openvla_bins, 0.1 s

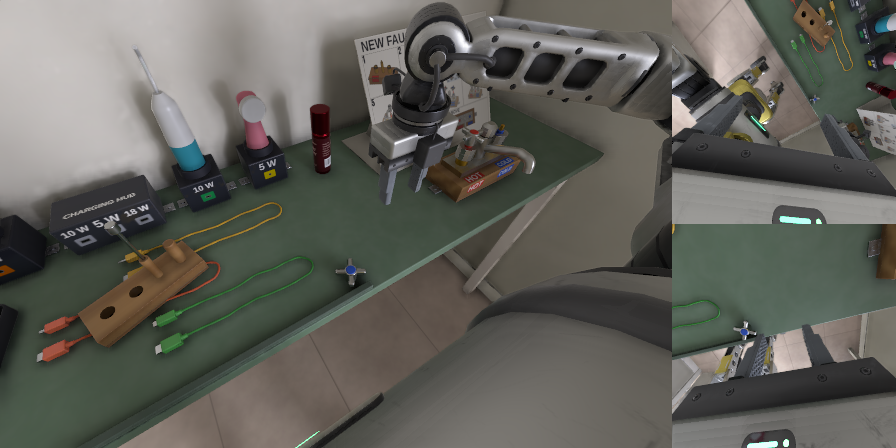R 105 -57 451, 1 64 77, 87 -38 31, 50. L -172 -101 0, 0 64 77, 28 -74 61, 110. Base. Head -30 50. Camera 463, 0 -64 -77

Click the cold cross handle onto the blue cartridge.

116 139 122 127 120 117 116 128 128 128 128 128 128 255 128 128 128 128 128
